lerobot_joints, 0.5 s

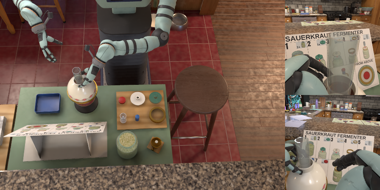R joints -10 73 31 130 102 -69 78, 402 -334 325, 18 63 -75, 96 -27 0, 81, tips 13 -10 103, 18 89 104, 3 90 105. L joints 72 3 -53 75 45 -65 112, 522 -237 249, -2 -72 -70, -100 3 0, 33, tips 13 -7 105, 13 -69 105, 5 -37 57. Torso joints 266. Base. Camera 1214 -48 1432, -45 8 -89, 8 100 4
{"right_j1.pos": -9.8, "right_j2.pos": 72.6, "right_j3.pos": 30.9, "right_j4.pos": 129.8, "right_j5.pos": 102.1, "right_j6.pos": -69.1, "right_j7.pos": 78.4, "right_grip.pos": 100, "right_thumb_x.pos": 12.7, "right_thumb_y.pos": -10.4, "right_thumb_z.pos": 103.3, "right_index_x.pos": 17.8, "right_index_y.pos": 89.1, "right_index_z.pos": 104.2, "right_middle_x.pos": 3.5, "right_middle_y.pos": 89.7, "right_middle_z.pos": 105.2, "left_j1.pos": 71.9, "left_j2.pos": 3.0, "left_j3.pos": -52.9, "left_j4.pos": 75.0, "left_j5.pos": 45.0, "left_j6.pos": -64.6, "left_j7.pos": 111.8, "left_grip.pos": 41, "left_thumb_x.pos": 13.0, "left_thumb_y.pos": -7.4, "left_thumb_z.pos": 104.6, "left_index_x.pos": 13.4, "left_index_y.pos": -68.9, "left_index_z.pos": 105.3, "left_middle_x.pos": 5.5, "left_middle_y.pos": -37.0, "left_middle_z.pos": 57.1, "t1.pos": 266.3, "forward.pos": 0.0, "left.pos": 0.0, "turn_left.pos": 0.0}

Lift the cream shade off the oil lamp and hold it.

{"right_j1.pos": -9.9, "right_j2.pos": 72.6, "right_j3.pos": 31.1, "right_j4.pos": 129.8, "right_j5.pos": 102.1, "right_j6.pos": -69.1, "right_j7.pos": 78.4, "right_grip.pos": 100, "right_thumb_x.pos": 12.6, "right_thumb_y.pos": -10.3, "right_thumb_z.pos": 103.3, "right_index_x.pos": 17.8, "right_index_y.pos": 89.0, "right_index_z.pos": 104.3, "right_middle_x.pos": 3.4, "right_middle_y.pos": 89.6, "right_middle_z.pos": 105.3, "left_j1.pos": 72.6, "left_j2.pos": 3.0, "left_j3.pos": -52.2, "left_j4.pos": 75.6, "left_j5.pos": 46.0, "left_j6.pos": -66.0, "left_j7.pos": 112.1, "left_grip.pos": 23, "left_thumb_x.pos": 14.9, "left_thumb_y.pos": -36.0, "left_thumb_z.pos": 99.4, "left_index_x.pos": 15.4, "left_index_y.pos": -39.9, "left_index_z.pos": 98.2, "left_middle_x.pos": 5.5, "left_middle_y.pos": -37.0, "left_middle_z.pos": 53.2, "t1.pos": 266.3, "forward.pos": 0.0, "left.pos": 0.0, "turn_left.pos": 0.0}
